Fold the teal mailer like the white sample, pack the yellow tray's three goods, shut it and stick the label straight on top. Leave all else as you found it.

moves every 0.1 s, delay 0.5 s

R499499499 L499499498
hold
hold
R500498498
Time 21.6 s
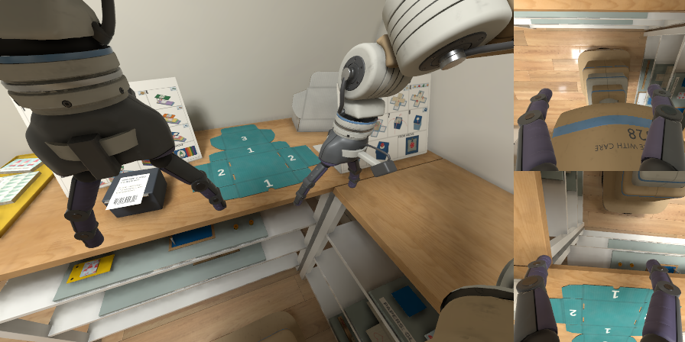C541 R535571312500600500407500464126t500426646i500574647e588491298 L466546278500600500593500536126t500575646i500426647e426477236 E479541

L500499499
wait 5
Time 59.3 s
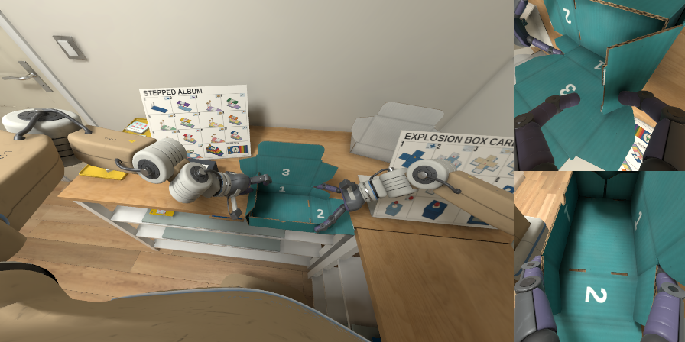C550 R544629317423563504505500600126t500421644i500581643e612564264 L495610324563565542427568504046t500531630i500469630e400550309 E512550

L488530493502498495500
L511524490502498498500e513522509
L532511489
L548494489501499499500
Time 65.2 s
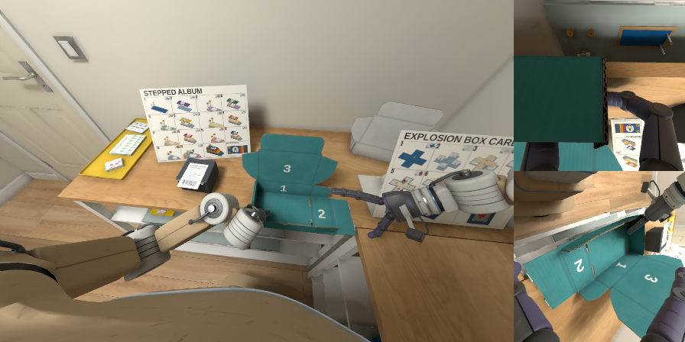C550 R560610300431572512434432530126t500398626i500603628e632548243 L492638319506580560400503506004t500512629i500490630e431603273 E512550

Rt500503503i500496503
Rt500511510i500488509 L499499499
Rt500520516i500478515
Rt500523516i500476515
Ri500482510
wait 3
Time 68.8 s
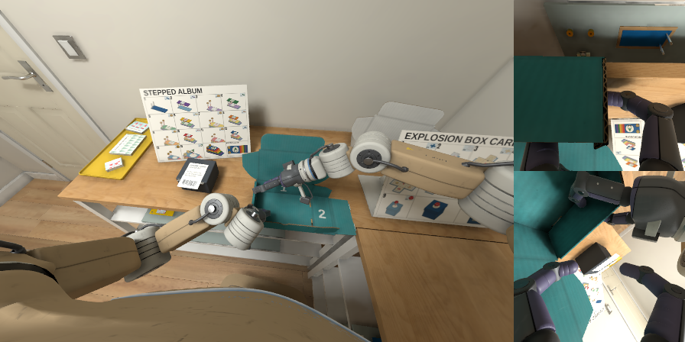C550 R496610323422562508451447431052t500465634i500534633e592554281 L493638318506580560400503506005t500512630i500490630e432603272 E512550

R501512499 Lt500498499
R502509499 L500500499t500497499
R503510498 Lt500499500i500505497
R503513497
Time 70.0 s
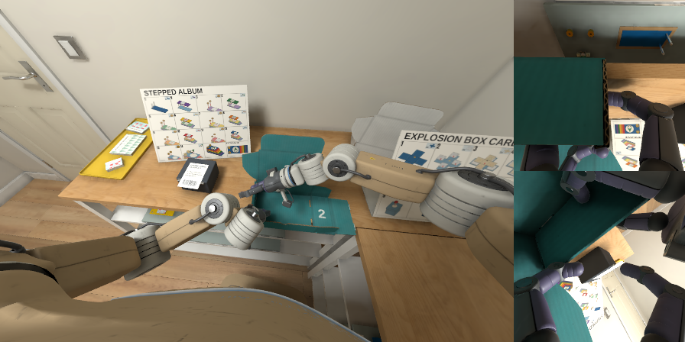C550 R487620327422562511451450429044t500473629i500534633e581560283 L493638319506580560400503506005t500512630i500490630e432603274 E512550

Rt500482506 Lt500495498
Rt500481505 Li500509494
Rt500480505
Rt500479505
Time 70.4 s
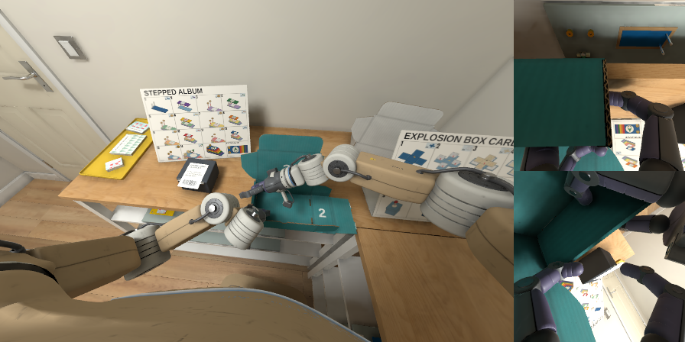C550 R487621327422562511450451429046t500472630i500534633e582560283 L493638319506580560400503506005t500513630i500491630e432603274 E512550

Rt500479505
R502510497t500483504i500498498 Lt500494497i500511493
R505499497t500483504 Lt500493496
R509487495i500498498 Li500512492
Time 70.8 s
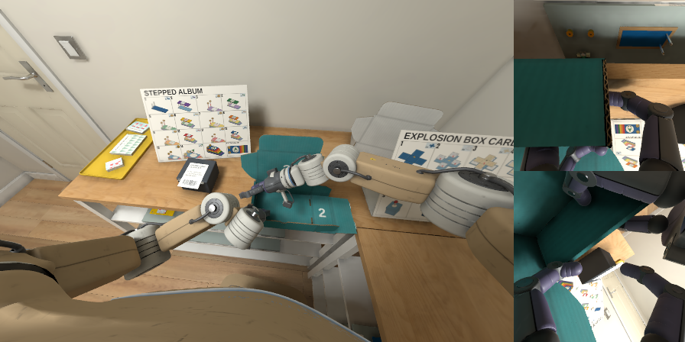C550 R487620326422562511450451429047t500470630i500534633e582560283 L493638319506580560400503506005t500512630i500491630e432603274 E512550

R513476489 Lt500494497i500511493
R514470482498500502500t500504499 L498499499t500493497i500512492
R517478480496504500500t500513497 L494499499
R519485481494507499500t500513497 L487499499t500496499i500509495e487499500
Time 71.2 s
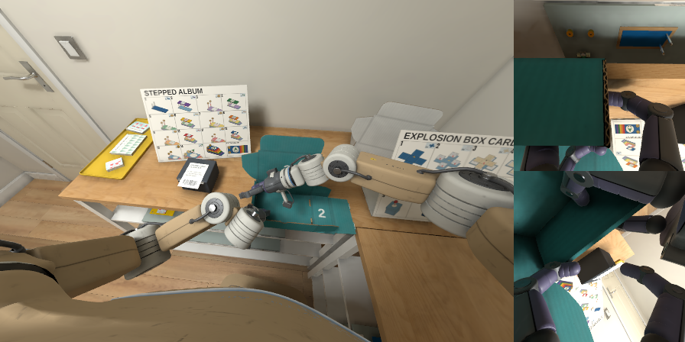C550 R488620326423562511450451429049t500468630i500534633e582560283 L493638319506580560400503506005t500512630i500491630e432603274 E512550

R518489483493508499500t500508497 L480499500500499500500t500498500i500506497e480500498
R518490483493508498500 L474499501500498500500i500507496
R518490483493508498500e519492491 L472499501
R518491484494509498500e518491491 L474499501501498500500t500496498i500508495
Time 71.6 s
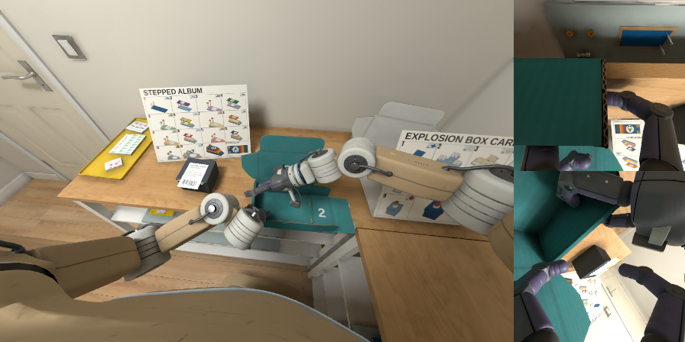C550 R492612321422562509450448431061t500454634i500532631e590557281 L493638318506580560400503506004t500512630i500491630e432603273 E512550

R514493487494509498500 L480499501t500497498i500507495
R510494491494507498500 L486499500500499500500t500497499i500507496
R505496495496504499500 L493499500
R501498498
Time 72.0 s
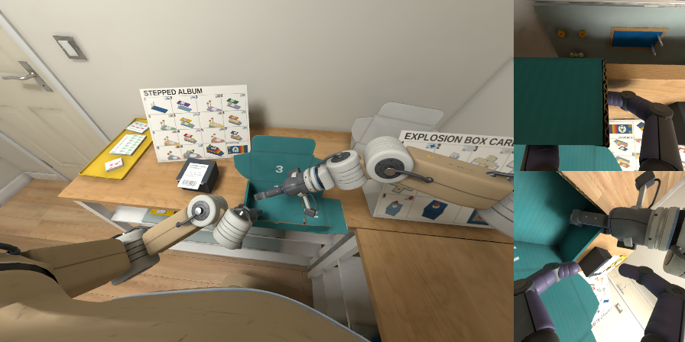C550 R501607314425565513441443443048t500467630i500531631e600555276 L485639319505580560400503505005t500512630i500490630e424604271 E512550

hold
hold
hold
hold
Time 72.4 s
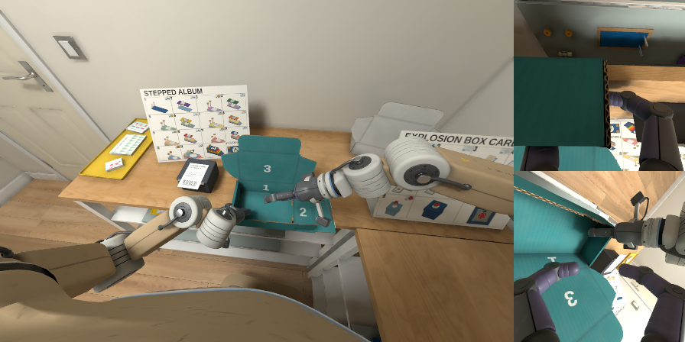C550 R508604309429569517432440457047t500468630i500531631e607552273 L476639319504580560400503503005t500512630i500490630e416604268 E512550

hold
R500499499
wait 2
R504501497498503499500 Lt500498499i500505497
R509503495496506498500 Lt500499500i500501500
R512505493495507498500 L499498499t500501500i500499500
R515507491495507499500 L500498500500501500500t500504500i500496500
R516507490495506499500 L501498506502505499500t500506500i500494499
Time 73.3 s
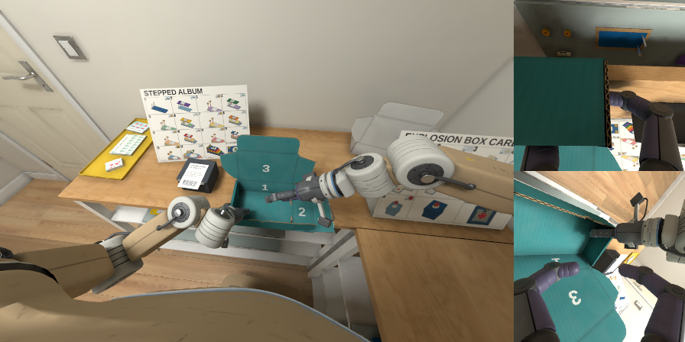C550 R508604308429569516432440458047t500468630i500531631e607552273 L475639319504580560400503503005t500512630i500491630e416604268 E512550

R517507490495506498500 L502498511503509498500t500518500i500481499
R515507492495506498500 L502498512503511497500t500520502i500478503
R514506492496506498500 L503497512503511497500t500514502i500483503e477454559
R514506492496506498500 L503498511502511498500e481439563
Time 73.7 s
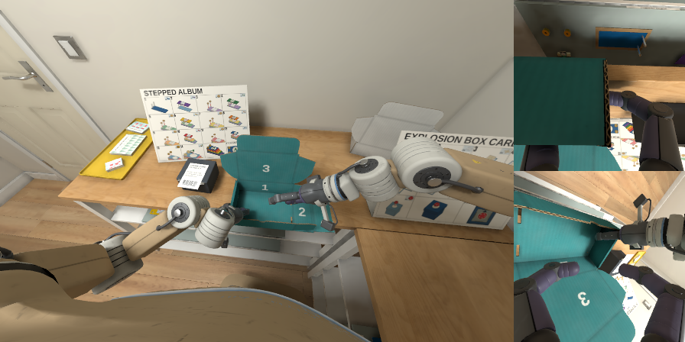C550 R512606307432571518428439466047t500468630i500531631e609552272 L475639319504580560400503503007t500513631i500490631e416604267 E512550

R513505492496505499500 L500500509501510499500e487433556
R513505492496505499500 L497499510501509499500
R514506491496505499500 L498499510501513501500
R515507491496506498500 L501499508500517504500
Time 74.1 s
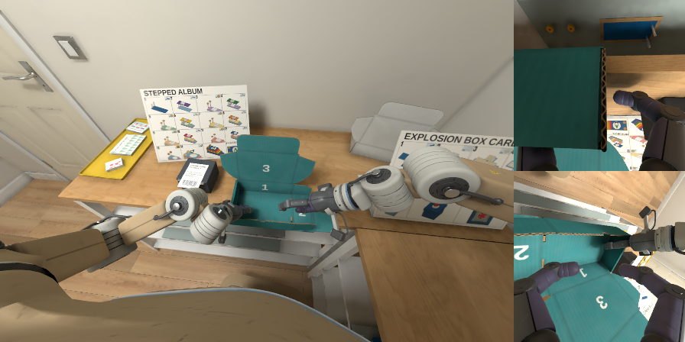C550 R519610303435574519424439478047t500468630i500531631e614553268 L477638323513577562401506514038t500529631i500474631e410597280 E512550

R516507491495507498500 L502499507500518506500
R517507491495507498500 L503500506500519507500
R517507491495506498500 L503501503496518510500e508482510
R514508491495506499500 L502503500491515513500
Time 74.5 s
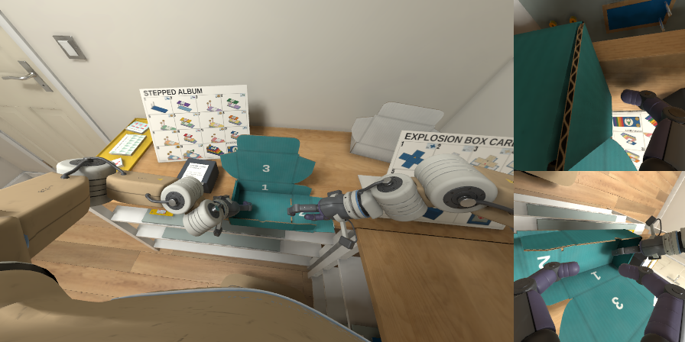C550 R525612300439576520421440488047t500468630i500531631e617553263 L477638328524574562404506529052t500535633i500466633e404571302 E512550

R501512495497504499500 L501505499490508512500
R486516500 L500506499492502508500
R479519503e485512514 L498507498495500505500
R479517505 L497508498497500504500i500498503
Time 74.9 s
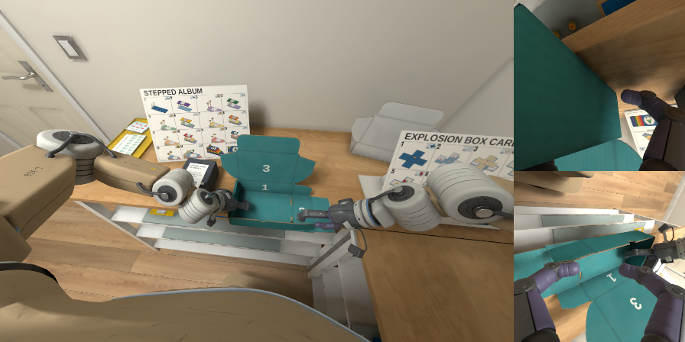C550 R533616297443579520419441501047t500468630i500531631e622553259 L479638331533577555415498553052t500535633i500466633e402560307 E512550

R489508514500500500500 L497508498
R497501524499499500500 Li500497505
R496498528498499500500 Li500496506
R490496528498499500500
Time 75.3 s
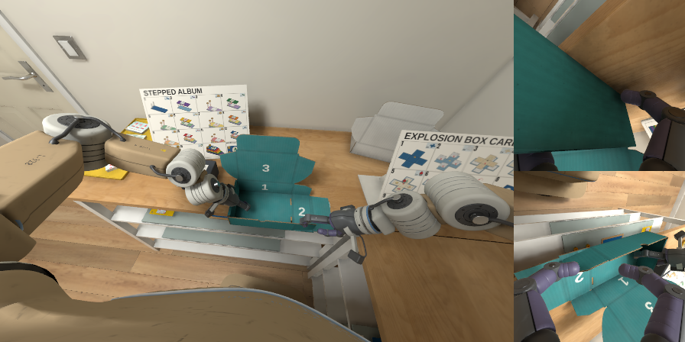C550 R533622295445581519419443508047t500468630i500531631e620556259 L479640332528587541424494565051t500535633i500467631e409554311 E512550

R482496524498498500500 Li500495507
R475497517498498500500 Li500494507
R472498509498499500500 Li500493508
R472499500499499500500t500501501 L496508498
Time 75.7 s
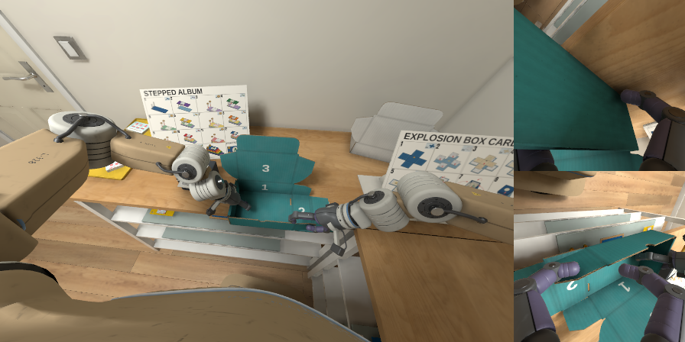C550 R528627302445581518418443508047t500468630i500531631e614559264 L480641332526589538424495565050t500535633i500468630e411554312 E512550

R475499494499499500500 Li500492508
R479500489498499500500 Li500491508
R484500488
R489499488499499500500 Li500490508
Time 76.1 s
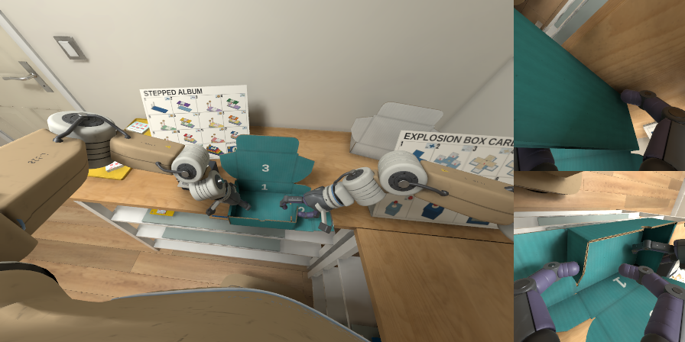C550 R521626312444582514418443508048t500467630i500531631e605558273 L480641332526589538424495565050t500535633i500469630e411554312 E512550

R495499492 Li500489508
R499497498
R506484506501501500500 Li500488508
R512472512502501500500e510479502
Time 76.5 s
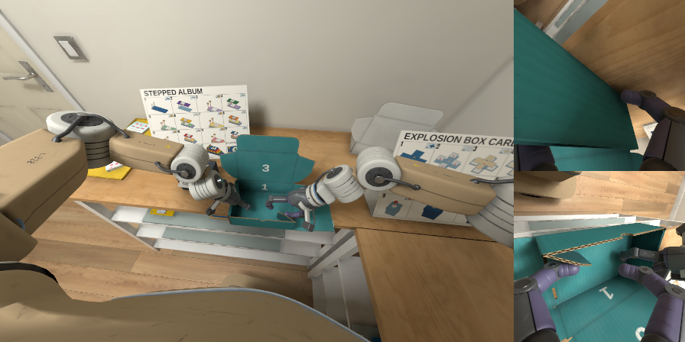C550 R511626310444582510418443508047t500467631i500531631e597559277 L480640332527589537424495565050t500535633i500468631e411554312 E512550

R510478508 Li500487508
hold
R500498500t500500499 Li500486507
hold
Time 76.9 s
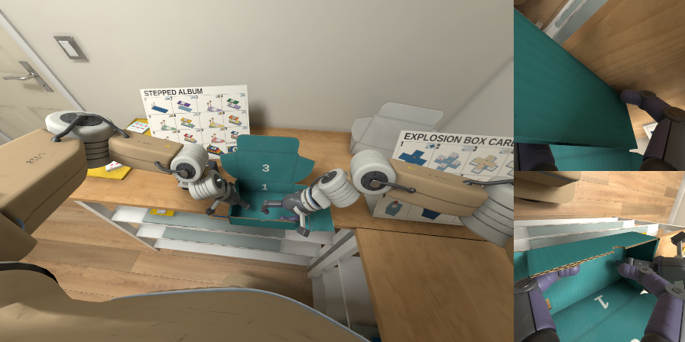C550 R508626307444582509418443508047t500468631i500531631e596560278 L480640332527589537424495565050t500535633i500468632e411553312 E512550

Li500486507
Li500485507
hold
hold
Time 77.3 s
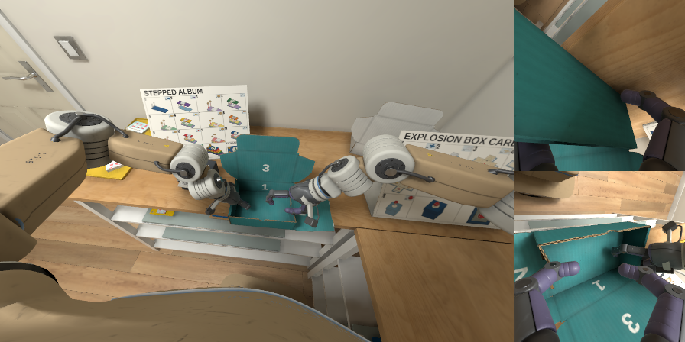C550 R512619311444582511418443508047t500468631i500531631e599554278 L479640332527589537424496565051t500535633i500468632e411553312 E512550

R513497502506494498500 Li500485507
R528495506513488496500 Li500484507
R541496511515487496500
R548499517515486495500
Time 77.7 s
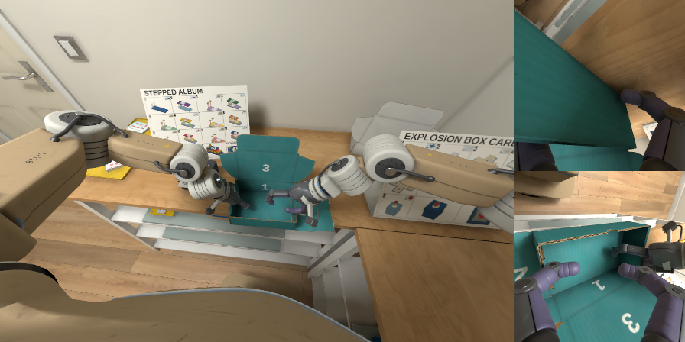C550 R512619311444582511418443508047t500468630i500531631e599554278 L479640332527589537424496565051t500535633i500467632e411553312 E512550

R548505523515486495500
R545511529515486495500
R534517536515486495500
R516519539515486495500
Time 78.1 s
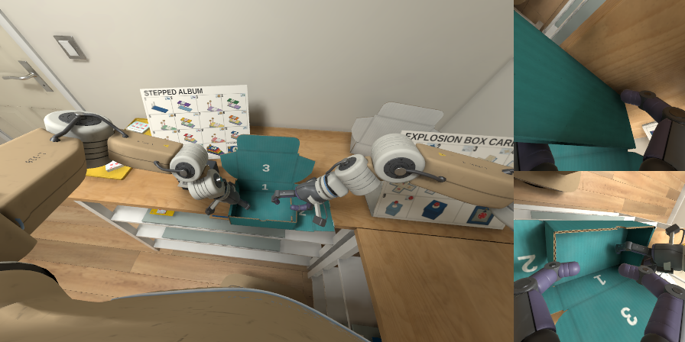C550 R518618312445582514417445495047t500468630i500531631e604552276 L479640332527589537424496565052t500535633i500467632e411553312 E512550

R488519532516486495500 Li500484507
R465516518515489496500
R469508497506499499500e488508506
R483498481495510503500 Li500484507
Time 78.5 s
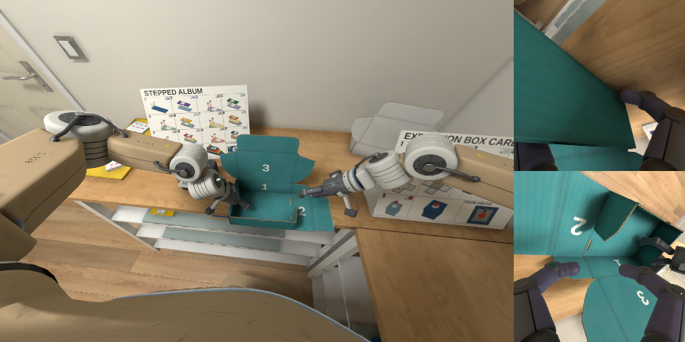C550 R539620323446582521418455466047t500468630i500531631e613550270 L479640332527589537424495565052t500535633i500467632e410553312 E512550

R487494476488519507500 Li500484507
R482494480485523509500
R475494487484524509500
R471495495484524509500
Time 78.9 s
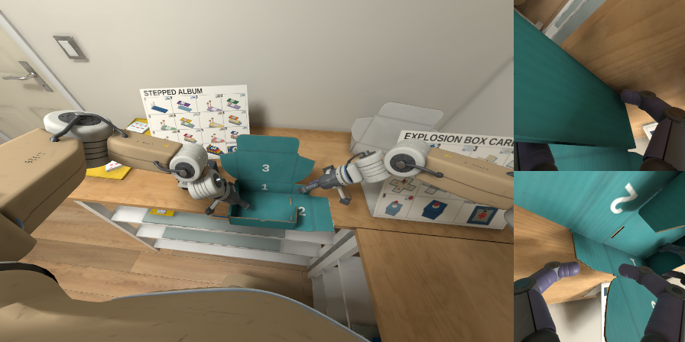C550 R536629336446580528425470441047t500468630i500531631e605554274 L479640332527589537424496565052t500535633i500466632e410553312 E512550

R472496503485522508500
R473497509488518507500
R477498513493511504500
R482499514
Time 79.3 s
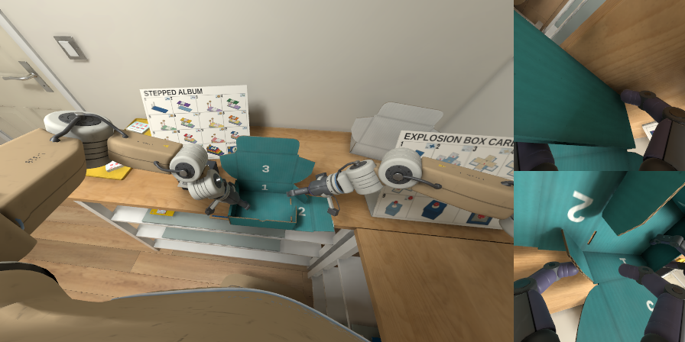C550 R529628328447579530416457466048t500467630i500531631e606557273 L479640332527589537424495565052t500535633i500466632e410553312 E512550

R488499514t500501500 Li500483507
R492499512
R496499507t500501500
R500496501
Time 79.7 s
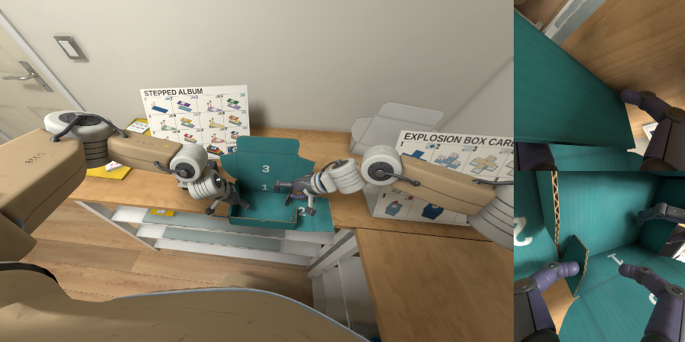C550 R517626329447580529418444504048t500467630i500531631e598560276 L479640332527589537424496565052t500535633i500466632e410553312 E512550

R506484492
R514472483
R530476475500499500500e536487487
R544487472499499499500e544488479
